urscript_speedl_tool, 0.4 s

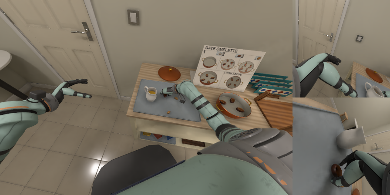R 164 580 449, 8 92 38, -98 0 20, 25, tips 13 13 104, 12 65 105, 5 37 62. L -240 320 271, 79 45 42, 48 -3 -87, 81, tips 13 10 103, 18 -89 104, 3 -89 105. Base. Camera 607, 3 81 58, 100 -3 0

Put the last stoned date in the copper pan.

speedl(in_tool([0.002, -0.003, 0.008, 0.00, 0.00, 0.00]), a=5) # right
rq_move(175) # right
set_thumb([0.000, 0.000, 0.000]) # right
set_index([0.000, 0.000, 0.000]) # right
set_middle([0.000, 0.000, 0.000]) # right
speedl(in_tool([0.000, 0.000, 0.000, 0.00, 0.00, 0.00]), a=5) # left
rq_move(0) # left
set_thumb([0.000, 0.000, 0.000]) # left
set_index([0.000, 0.000, 0.000]) # left
set_middle([0.000, 0.000, 0.000]) # left
set_base([0.000, 0.000, 0.000])
